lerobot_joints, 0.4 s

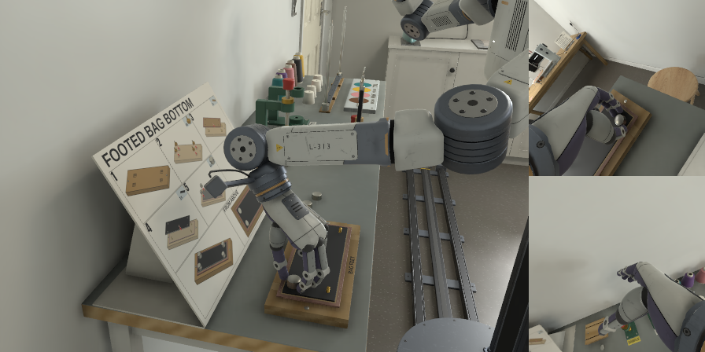R joints 39 64 4 116 -113 84 -91, 544 -362 459, 49 66 -57, 75 -65 -11, 96, tips 15 -12 123, 21 106 124, 4 106 125, -13 107 122, -28 104 102. L joints 61 35 -66 52 53 -115 156, 558 421 42, 0 0 -100, 81 -59 0, 24, tips 15 -27 125, 23 -66 125, 6 -66 125, -10 -40 66, -21 -39 59. Torso joints 782. Base. Camera 576 1036 515, 5 -90 -43, -100 -6 2
{"right_j1.pos": 38.9, "right_j2.pos": 63.9, "right_j3.pos": 3.5, "right_j4.pos": 116.5, "right_j5.pos": -112.8, "right_j6.pos": 83.6, "right_j7.pos": -90.8, "right_grip.pos": 100, "right_thumb_x.pos": 14.9, "right_thumb_y.pos": -12.0, "right_thumb_z.pos": 123.1, "right_index_x.pos": 21.1, "right_index_y.pos": 105.6, "right_index_z.pos": 124.2, "right_middle_x.pos": 3.9, "right_middle_y.pos": 106.3, "right_middle_z.pos": 125.3, "right_ring_x.pos": -12.5, "right_ring_y.pos": 106.7, "right_ring_z.pos": 121.6, "right_little_x.pos": -28.1, "right_little_y.pos": 104.4, "right_little_z.pos": 102.2, "left_j1.pos": 60.7, "left_j2.pos": 35.1, "left_j3.pos": -66.0, "left_j4.pos": 52.1, "left_j5.pos": 53.2, "left_j6.pos": -114.8, "left_j7.pos": 156.0, "left_grip.pos": 25, "left_thumb_x.pos": 15.0, "left_thumb_y.pos": -27.0, "left_thumb_z.pos": 124.7, "left_index_x.pos": 23.5, "left_index_y.pos": -66.3, "left_index_z.pos": 125.1, "left_middle_x.pos": 5.8, "left_middle_y.pos": -66.4, "left_middle_z.pos": 125.2, "left_ring_x.pos": -10.0, "left_ring_y.pos": -40.4, "left_ring_z.pos": 65.8, "left_little_x.pos": -21.2, "left_little_y.pos": -39.1, "left_little_z.pos": 59.4, "t1.pos": 781.6, "forward.pos": 0.0, "left.pos": 0.0, "turn_left.pos": 0.0}

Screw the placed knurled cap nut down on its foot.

{"right_j1.pos": 38.9, "right_j2.pos": 63.9, "right_j3.pos": 3.5, "right_j4.pos": 116.5, "right_j5.pos": -112.8, "right_j6.pos": 83.6, "right_j7.pos": -90.8, "right_grip.pos": 100, "right_thumb_x.pos": 14.9, "right_thumb_y.pos": -12.0, "right_thumb_z.pos": 123.1, "right_index_x.pos": 21.1, "right_index_y.pos": 105.6, "right_index_z.pos": 124.3, "right_middle_x.pos": 3.9, "right_middle_y.pos": 106.3, "right_middle_z.pos": 125.3, "right_ring_x.pos": -12.6, "right_ring_y.pos": 106.7, "right_ring_z.pos": 121.6, "right_little_x.pos": -28.2, "right_little_y.pos": 104.3, "right_little_z.pos": 102.2, "left_j1.pos": 60.5, "left_j2.pos": 36.1, "left_j3.pos": -67.0, "left_j4.pos": 55.0, "left_j5.pos": 52.1, "left_j6.pos": -114.2, "left_j7.pos": 153.2, "left_grip.pos": 2, "left_thumb_x.pos": 15.6, "left_thumb_y.pos": -36.0, "left_thumb_z.pos": 122.9, "left_index_x.pos": 23.5, "left_index_y.pos": -62.8, "left_index_z.pos": 125.1, "left_middle_x.pos": 6.4, "left_middle_y.pos": -61.3, "left_middle_z.pos": 125.2, "left_ring_x.pos": -10.1, "left_ring_y.pos": -40.5, "left_ring_z.pos": 65.5, "left_little_x.pos": -20.9, "left_little_y.pos": -39.1, "left_little_z.pos": 59.5, "t1.pos": 781.7, "forward.pos": 0.0, "left.pos": 0.0, "turn_left.pos": 0.0}
